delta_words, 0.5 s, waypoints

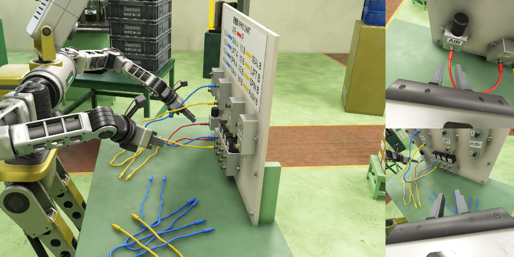R -87 472 1006, 53 51 67, 79 0 -62, 26. L 20 654 1640, 71 70 9, 13 0 -99, 26. Base. Camera 758, 1 39 92, 100 -3 0

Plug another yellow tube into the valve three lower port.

R right 0 L left 57 up 165 near 4 cw 8 tipright 2 B500500500
